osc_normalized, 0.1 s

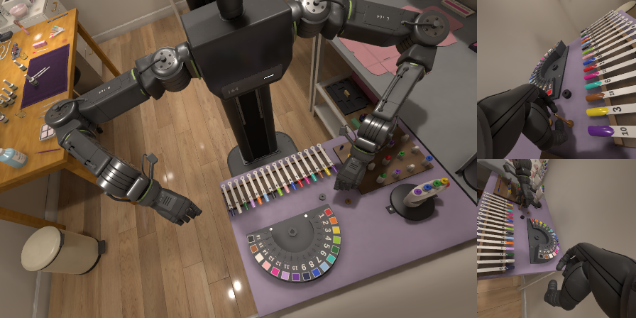R 424 -293 214, 0 0 -100, 67 74 0, 10, tips 15 23 91, 15 56 91, 5 37 62, -8 34 55, -18 32 50. L 445 154 35, 4 -7 -100, -58 81 -8, 7, tips 14 -25 90, 15 -53 91, 5 -37 62, -9 -34 56, -18 -32 50. Base. Camera 684 -107 809, -51 -2 -86, 30 93 -20

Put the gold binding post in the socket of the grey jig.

[0.000, 0.000, 0.000, 0.000, 0.000, 0.000, 0.74, 0.000, 0.000, 0.000, 0.000, 0.000, 0.000, 0.000, 0.000, 0.000, 0.000, 0.000, 0.000, 0.000, 0.000, 0.000, 0.000, 0.000, 0.000, 0.000, 0.000, 0.000, 0.98, 0.000, 0.000, 0.000, 0.000, 0.000, 0.000, 0.000, 0.000, 0.000, 0.000, 0.000, 0.000, 0.000, 0.000, 0.000, 0.000, 0.000, 0.000]
